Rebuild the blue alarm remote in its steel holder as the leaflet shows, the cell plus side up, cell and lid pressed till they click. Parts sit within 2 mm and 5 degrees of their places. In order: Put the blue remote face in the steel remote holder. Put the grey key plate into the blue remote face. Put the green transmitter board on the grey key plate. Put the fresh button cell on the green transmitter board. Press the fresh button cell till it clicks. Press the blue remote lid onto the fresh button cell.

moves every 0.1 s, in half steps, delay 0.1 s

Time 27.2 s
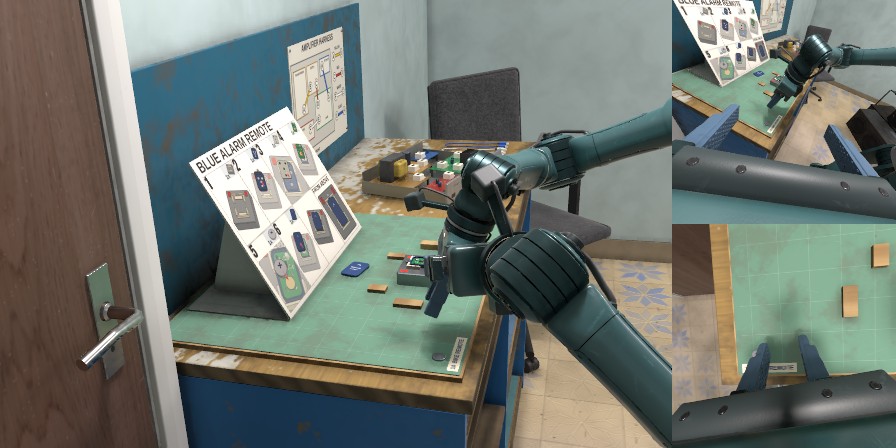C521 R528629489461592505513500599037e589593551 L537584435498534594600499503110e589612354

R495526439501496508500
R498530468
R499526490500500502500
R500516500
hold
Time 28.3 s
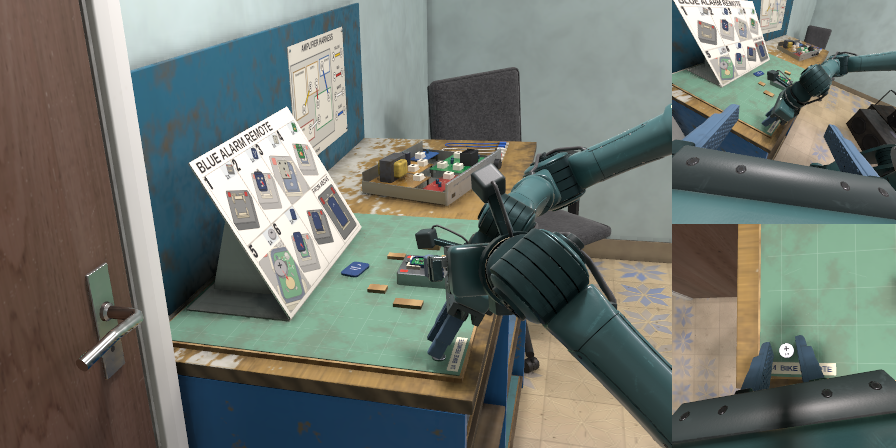C521 R527638479455589505510500600029e587599543 L537584435498534594600499503110e589612354

R500510500
hold
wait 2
R500502498500500500488
hold
hold
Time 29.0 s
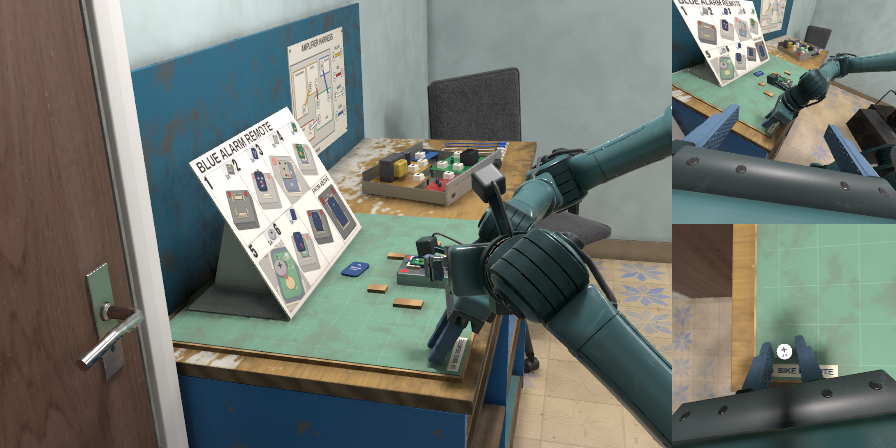C521 R527641479454589504510500600026e587600543 L537584435498534594600499503110e589612353

R500500502
hold
hold
hold
R500490500
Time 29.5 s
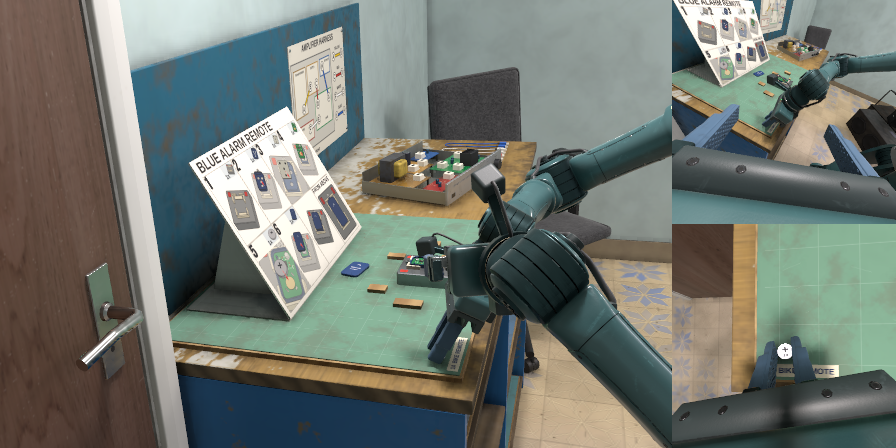C521 R527641479455589504510500600019e587600543 L537584435498534594600499503110e589612354

R500476500
R500456504500502500500
R499444512500504500500
R503454545500506498500
R507468579500508498500
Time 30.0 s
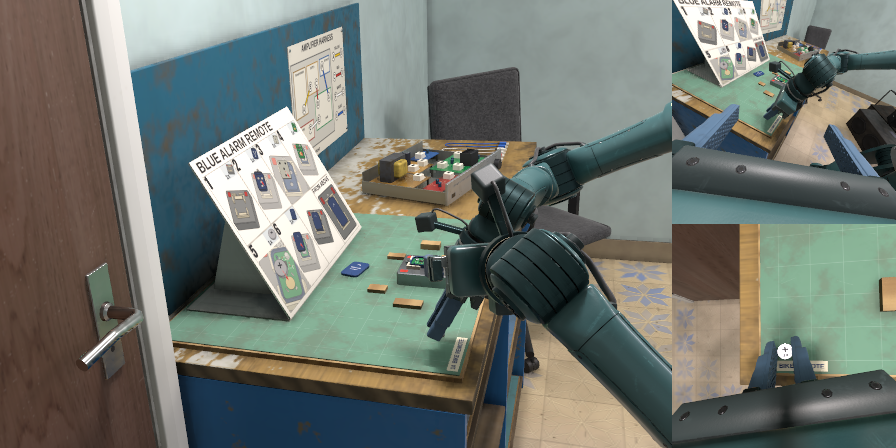C521 R527630483455589506513500599019e587596546 L537584435498534594600499503110e589612354

R509484598500510500500
R510496600500510500500
R510500600500510500500
R508500600500510500500
R508500600500510500500
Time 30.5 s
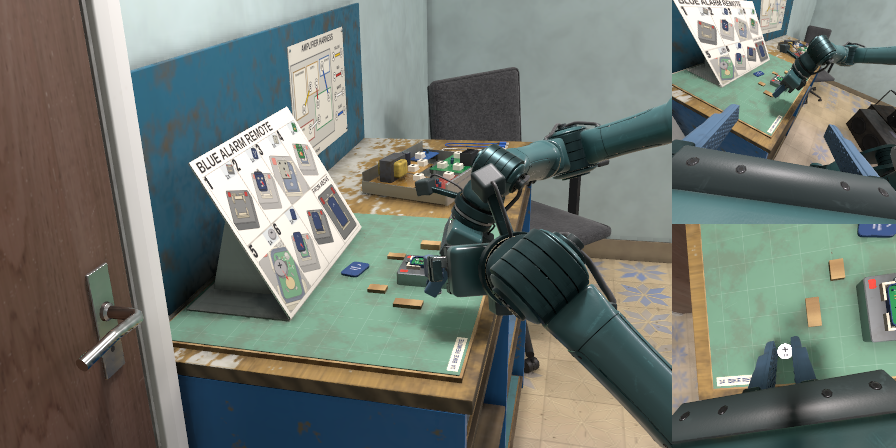C521 R529628508456589509521500598019e598592561 L537584435498534594600499503110e589612353

R510500602500510500500
R510500602500510500500
R508500600500510500500
R509502592500510500500
R508504582502510500500
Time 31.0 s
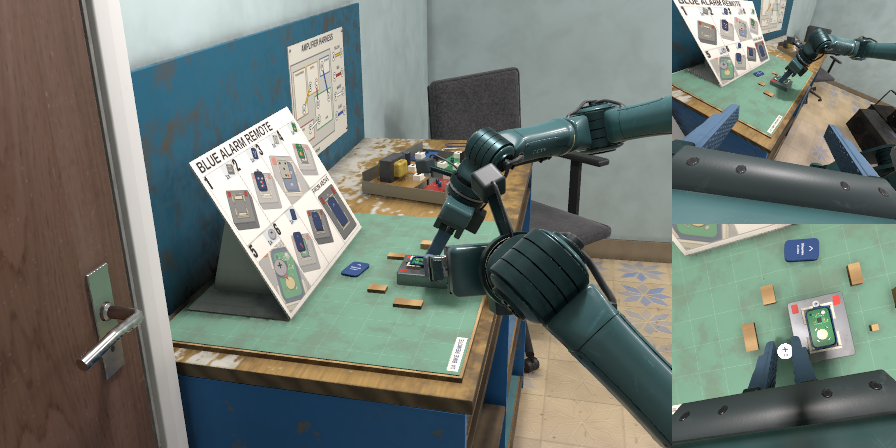C521 R532628538457589514531501595019e617584576 L537584435498534594600499503110e589612353

R505512557
R502518532
R500516514
R502510504
hold
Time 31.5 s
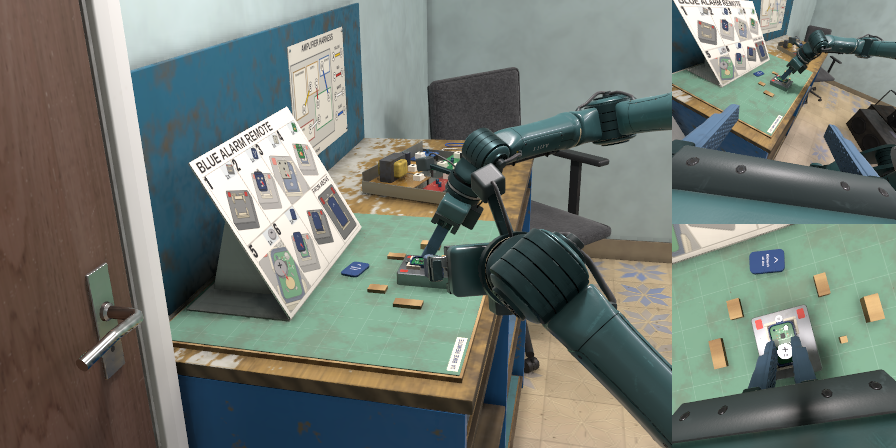C521 R533632547457589515533500594019e621582578 L537584435498534594600499503110e589612354

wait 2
R498502500
R498504500
R498506500
R500504500
hold
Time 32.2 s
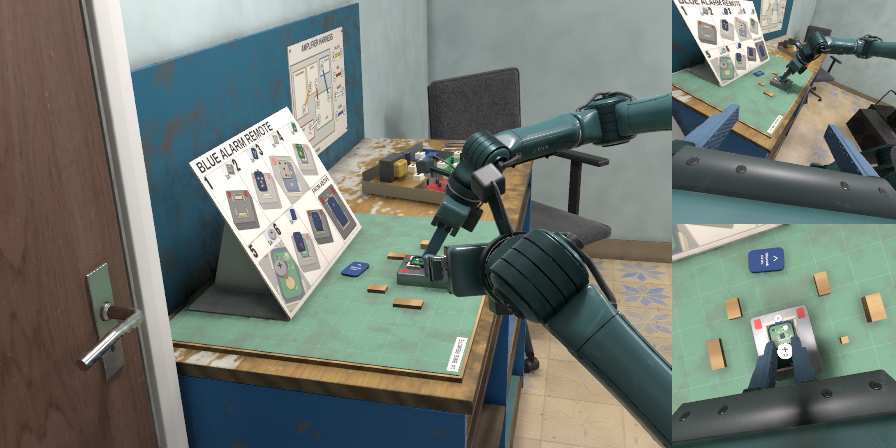C521 R533632547457589515533500594019e621583577 L537584435498534594600499503110e589612354

R500500500
hold
hold
R500500500498500500506
hold
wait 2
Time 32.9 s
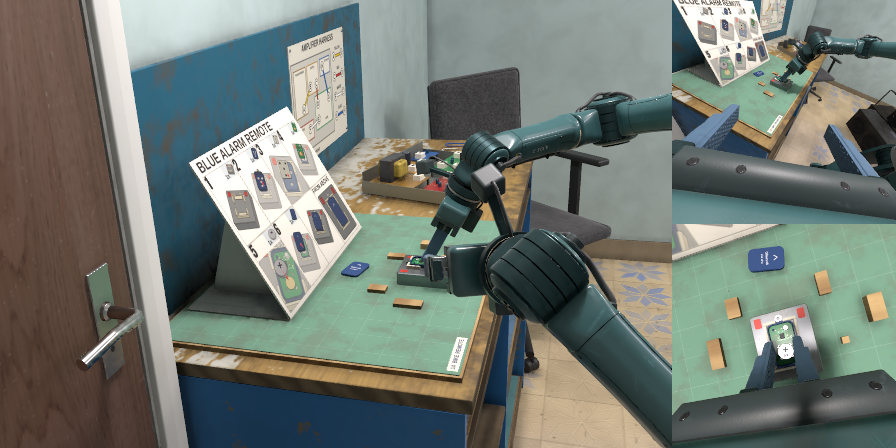C521 R533633547457589515533500594025e621583578 L537584435498534594600499503110e589612354

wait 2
R500496500
R500490500500500500484
R498492500
R498496502
hold
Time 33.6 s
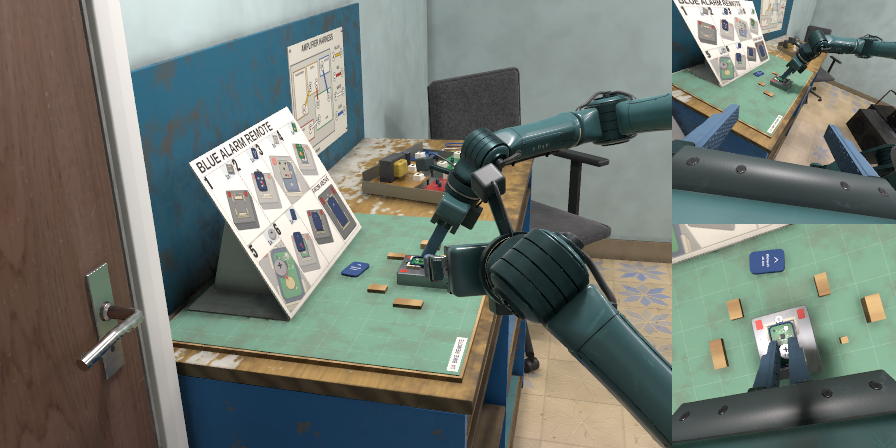C521 R532631547457589515533501594008e621582578 L537584435498534594600499503110e589612354

R500502500
R500504500
R500506500
R500506500
R500508500
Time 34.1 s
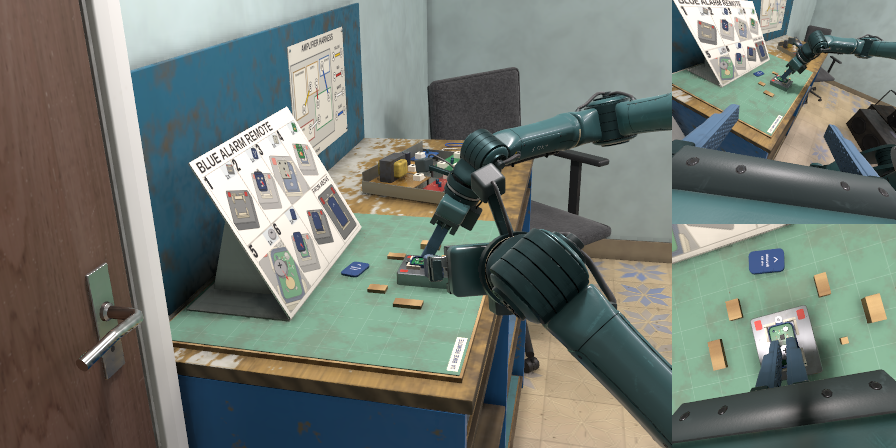C521 R532632547457589515533500594008e621582578 L537584435498534594600499503110e589612354

R500508500
hold
R500508500
R500506500
hold
